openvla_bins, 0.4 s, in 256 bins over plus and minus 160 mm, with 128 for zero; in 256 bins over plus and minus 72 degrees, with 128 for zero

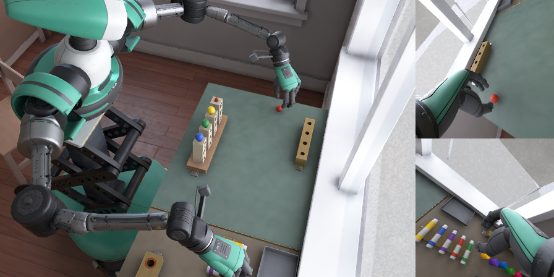R 47 306 995, -1 63 78, 95 24 -18, 41, tips 16 19 124, 24 75 125, 6 75 125, -10 41 66, -21 39 59. L 271 -141 1535, -1 63 78, -46 -69 56, 36, tips 15 -21 125, 24 -73 126, 7 -72 125, -10 -40 66, -21 -39 60. Base. Camera 1157, 1 -63 -78

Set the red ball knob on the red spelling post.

128 128 128 128 128 128 110 128 128 128 128 128 128 128 128 128 128 128 128 128 128 128 128 143 146 128 128 128 97 128 128 128 128 128 128 128 128 128 128 128 128 128 128 128 128 128 128
